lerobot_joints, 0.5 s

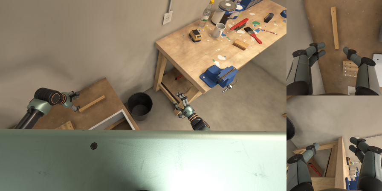R joints -13 13 62 139 -47 -127, 445 -228 134, 85 51 -14, 23 -12 97, 79, tips 0 -49 146, 12 47 146, -12 47 147. L joints -20 45 106 39 -66 38, 393 426 188, 28 1 -96, -87 -43 -25, 46, tips 0 32 145, 12 -31 146, -12 -31 147. Torso joints 914. Base. Camera 112 1 894, 42 0 -91, 1 -100 0
{"right_j1.pos": -13.4, "right_j2.pos": 12.9, "right_j3.pos": 62.3, "right_j4.pos": 138.8, "right_j5.pos": -47.2, "right_j6.pos": -126.6, "right_grip.pos": 63, "right_thumb_x.pos": 0.0, "right_thumb_y.pos": -48.9, "right_thumb_z.pos": 145.6, "right_index_x.pos": 11.5, "right_index_y.pos": 47.5, "right_index_z.pos": 146.4, "right_middle_x.pos": -11.5, "right_middle_y.pos": 47.4, "right_middle_z.pos": 146.8, "left_j1.pos": -20.0, "left_j2.pos": 45.4, "left_j3.pos": 106.1, "left_j4.pos": 38.5, "left_j5.pos": -65.9, "left_j6.pos": 38.1, "left_grip.pos": 36, "left_thumb_x.pos": 0.0, "left_thumb_y.pos": 31.9, "left_thumb_z.pos": 145.4, "left_index_x.pos": 11.5, "left_index_y.pos": -30.8, "left_index_z.pos": 146.4, "left_middle_x.pos": -11.5, "left_middle_y.pos": -30.8, "left_middle_z.pos": 146.5, "t1.pos": 914.2, "forward.pos": 0.0, "left.pos": 0.0, "turn_left.pos": 0.0}

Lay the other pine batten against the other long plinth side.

{"right_j1.pos": -13.5, "right_j2.pos": 12.9, "right_j3.pos": 62.3, "right_j4.pos": 138.9, "right_j5.pos": -47.3, "right_j6.pos": -126.7, "right_grip.pos": 63, "right_thumb_x.pos": 0.0, "right_thumb_y.pos": -49.2, "right_thumb_z.pos": 145.6, "right_index_x.pos": 11.5, "right_index_y.pos": 47.6, "right_index_z.pos": 146.4, "right_middle_x.pos": -11.5, "right_middle_y.pos": 47.8, "right_middle_z.pos": 146.8, "left_j1.pos": 0.3, "left_j2.pos": 29.1, "left_j3.pos": 75.3, "left_j4.pos": 30.1, "left_j5.pos": -75.1, "left_j6.pos": 26.8, "left_grip.pos": 36, "left_thumb_x.pos": 0.0, "left_thumb_y.pos": 31.8, "left_thumb_z.pos": 145.4, "left_index_x.pos": 11.5, "left_index_y.pos": -30.7, "left_index_z.pos": 146.5, "left_middle_x.pos": -11.5, "left_middle_y.pos": -30.7, "left_middle_z.pos": 146.6, "t1.pos": 914.3, "forward.pos": 0.0, "left.pos": -0.1, "turn_left.pos": 0.0}
